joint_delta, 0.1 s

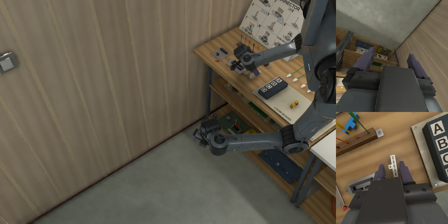R joints -13 19 -3 79 63 -94 88, 196 -490 44, -43 -26 -86, -51 86 0, 42. L joints 6 -8 7 86 -70 -81 128, 446 103 136, 10 -28 -95, 90 -39 21, 94. Torso joints 618. Base. Camera 423 1053 1496, 12 -63 -76, -99 -12 -6

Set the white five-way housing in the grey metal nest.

R502480525483489529489460 L500500499500501501500500 B500500500
